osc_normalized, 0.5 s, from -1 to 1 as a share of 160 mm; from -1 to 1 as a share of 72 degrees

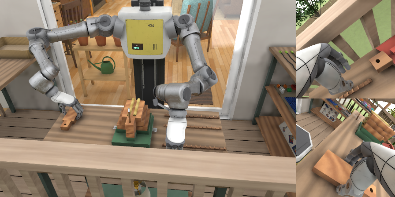R 539 -344 838, 0 0 -100, 2 100 0, 54, tips 13 15 134, 25 84 135, 6 85 135, -11 85 131. L 815 169 901, -10 0 -99, -99 3 10, 28, tips 15 -29 134, 26 -72 136, 7 -73 136, -11 -43 71. Base. Camera 1417 153 1574, -81 -9 -57, -9 100 -3

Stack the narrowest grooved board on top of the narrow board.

[0.090, 0.399, 0.360, 0.000, 0.000, 0.000, 0.25, 0.000, 0.000, 0.000, 0.000, 0.000, 0.000, 0.003, 0.002, 0.006, 0.000, 0.000, 0.000, 0.000, 0.000, 0.000, 0.000, 0.000, 0.000, 0.47, 0.000, 0.000, 0.000, 0.000, 0.000, 0.000, 0.000, 0.000, 0.000, 0.000, 0.000, 0.000, 0.000, 0.000, 0.000]
